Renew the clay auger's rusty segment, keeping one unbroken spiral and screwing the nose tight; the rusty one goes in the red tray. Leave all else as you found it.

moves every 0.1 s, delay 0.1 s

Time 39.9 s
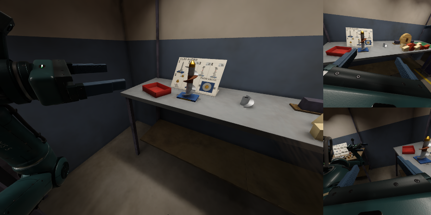C530 R586497291414513549549500587110e633562243 L471517317576508565564513424110e414585294

hold
R500498500 L500498500
R500494500e500494500 L500494500e500494500
R500487500e500488501 L500487500e500487499
R500481500e499481501 L500481500e500481499
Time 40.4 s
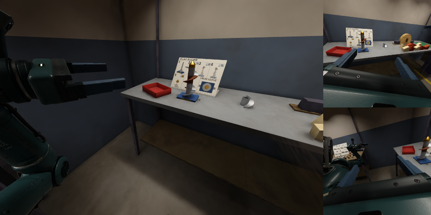C530 R586497291414513549549500587110e633562243 L471517317576508565564513424110e414585294

R500476500e501476499 L500476500e500476501
R500472500e502471497 L500472500e499471504
R500474500e501473498 L500474500e499473503
R500477500e500477499 L500478500e500478501
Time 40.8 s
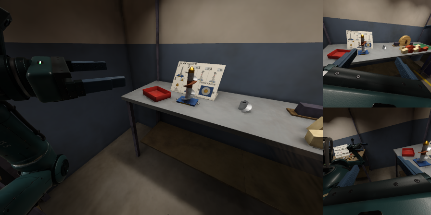C530 R586495291414513549549499587110e633562243 L471515317576508565564513424110e414585295

R500479500e500479500 L500479500e500479500
R500480500e500481500 L500480500e500480499
R500480500e500480500 L500480500e500480499
R500480500e500480500 L500479500e500479500
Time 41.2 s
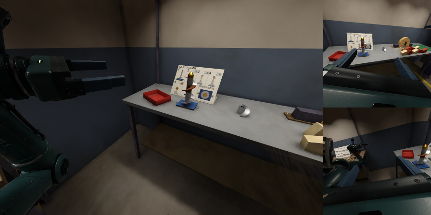C530 R586495291414513549549500587110e633561242 L471516317576508565564513424110e414584295

R500479500e500479500 L500478500e500478500
R500479500e500479501 L500479500e500479499
R500478500e500479501 L500479500e500479499
R500479500e500479501 L500479500e500479500
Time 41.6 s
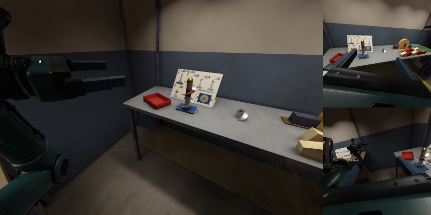C530 R586495291414513549549500587110e633560242 L471516317576508565564513424110e414583295

R500479500e500479500 L500479500e500479500
R500479500e500479500 L500479500e500479500
R500481500e499482501 L499481500e501482498
R500487500e498488504 L500487500e501488495
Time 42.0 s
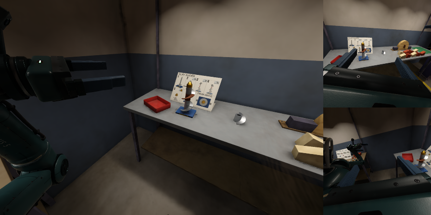C530 R586495291414513549549499587110e633561242 L471516317576508565564513424110e414584295

R500494500 L500494500e501495496
hold
hold
hold
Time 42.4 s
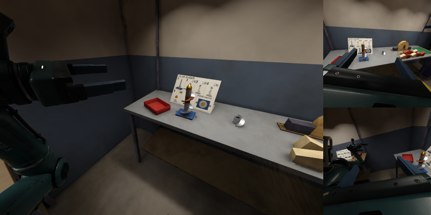C530 R586497291414513549549500587110e632563244 L471518317576508565564513424110e414586293

hold
R500499500
B503501498
B509503495
B518506490
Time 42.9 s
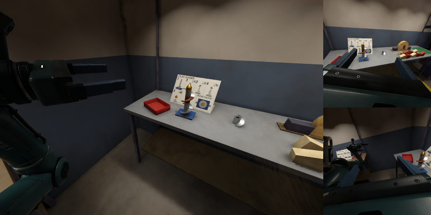C530 R586497290414513549549499587110e633562244 L471517317576508565564513424110e414585293

B527508485
B535511479
B542513475
B549515471
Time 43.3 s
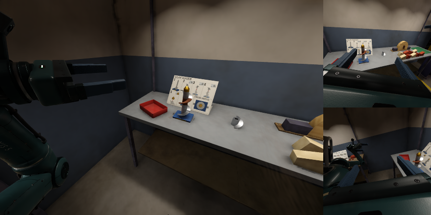C530 R586497290414513549549499587110e633562243 L471517317576508565564513424110e414585291

L500500501 B556516468
B561518465
B564519462
B567520460
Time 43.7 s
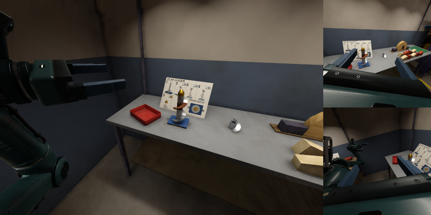C530 R586497290414513549549500587110e633562242 L471517317576508565564513424110e414585289

B569520460
B570520460
B570520459
B569520460
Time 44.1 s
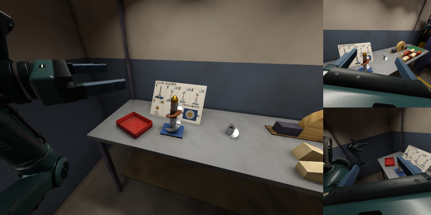C530 R586497291414513549549500587110e633562242 L471517317576508565564513424110e414585289

B566519462
B562518464
B557517466
B551515469
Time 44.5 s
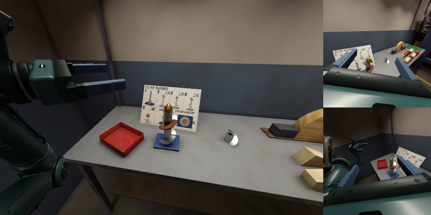C530 R586497291414513549549500587110e633562242 L471517317576508565564513424110e414585289

B545514474
B538512478
B530509483
B521506487
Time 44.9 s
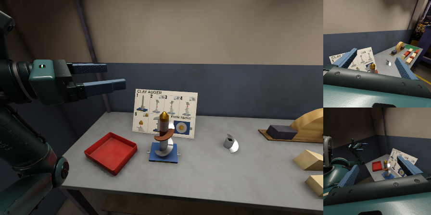C530 R586497291414513549549500587110e633562242 L471517317576508565564513424110e414585291

B512504492
hold
hold
hold
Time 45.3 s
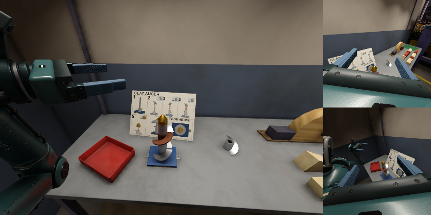C530 R586497291414513549549500587110e633562243 L471517317576508565564513424110e414585294

hold
hold
hold
hold
hold
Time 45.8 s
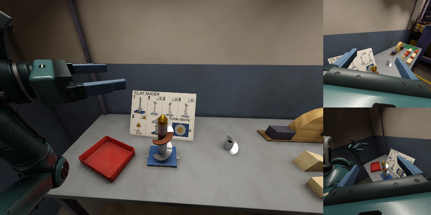C530 R586497290414513549549500587110e633562243 L471517317576508565564513424110e414585294

R500500501
R499501503499501500500
R497503507498502499500
R494505511496502498500e500498503
R492507515495503498500e500496505
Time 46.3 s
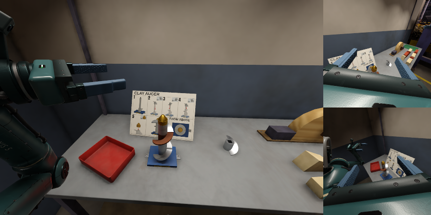C530 R585498292414514550550501586110e633562243 L471517317576508565564513424110e414585294

R491509520494505498500e500495504
R490511523492506497500e501493502
R489513525492507497500e501492502
R488517527491508496500e501492503
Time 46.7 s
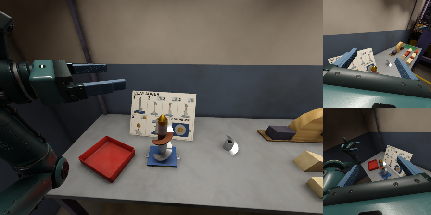C530 R582501298417520553555505584110e633559245 L471517317576508565564513424110e414585294

R488520529491509495500e501492503
R488522529491509495500e501491502
R489524529491510495500e501491502
R491527529492511494500e501489501
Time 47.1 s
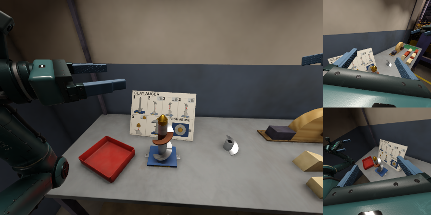C530 R576509311427534559566512574110e633556246 L471517317576508565564513424110e414585294

R493529528493512494500e501491500
R495530526493512494500e501492500
R497531524494512493500e501489499
R499531522495511493500e501488498
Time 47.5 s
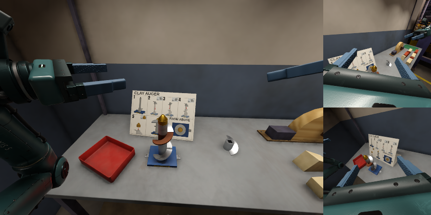C530 R573521323441547565578514561110e634552246 L471517317576508565564513424110e414585294

R501532520495511494500e501490498
R502531517496510494500e502492497
R504530514497510494500e502492496
R504528511498509495500e501494496
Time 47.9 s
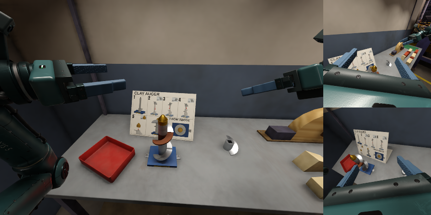C530 R573534332456557569588510547110e634548246 L471517317576508565564513424110e414585294

R505527510498508495500e501496497
R505525508498507496500e501495497 Le500501499
R505522506498506496500e502496496
R505519504499505497500e501497496 Le500500501
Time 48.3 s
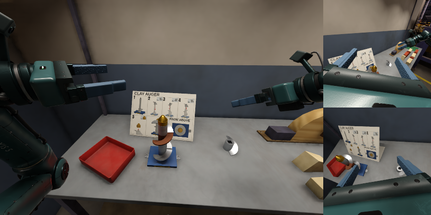C530 R575546336469562572593504536110e634546244 L471518317576508565564513424110e414586293

R504517503499504497500e500498496
R503514502500503498500e501499498
R502510501500502499500e500498497 Le500500500
R502508500500502499500
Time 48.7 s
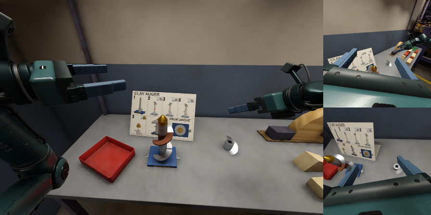C530 R576553337476564573595501531110e635545243 L471518317576508565564513424110e414586293

hold
R501502501
hold
R500500500
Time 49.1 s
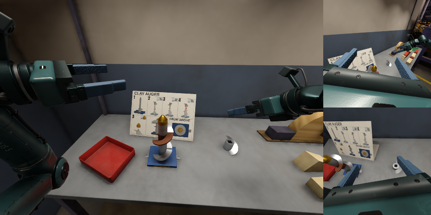C530 R577555337478564574596500529110e635545242 L471518317576508565564513424110e414586294

hold
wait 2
L503502502501503504480
L507505504501506508500
L510508506502510511500
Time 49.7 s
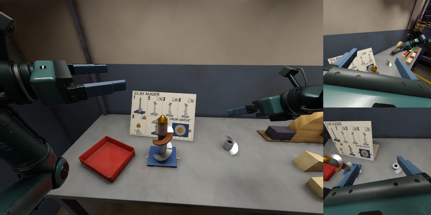C530 R577555337478564574596500529110e635545242 L471518317576509564562515423106e414585294

L512509507503512513500
L512510508503512514500
L512510508503512515500
L512510508503512515500e502488509
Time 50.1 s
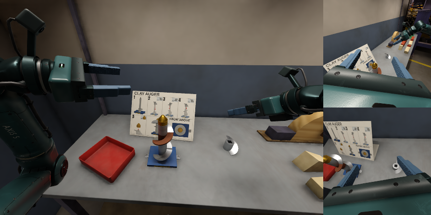C530 R577555337478564574596500529110e635545242 L476522320583521552546527415090e414583295

L512510508503512515500e505487510
L512510508503513515500
L511509507503513515500e498482508
L510510507503512514500e491480505
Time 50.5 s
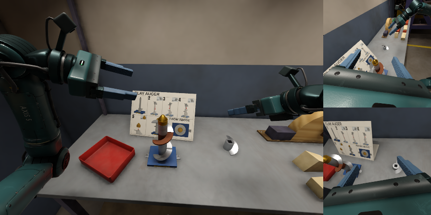C530 R577555337478564574596500529110e635545242 L481526323585537537522539411090e415577299

L510510508503512514500e494479506
L510510509503512515500e495477506
L510510508503512515500e496475506
L509510508503512514500e496474505
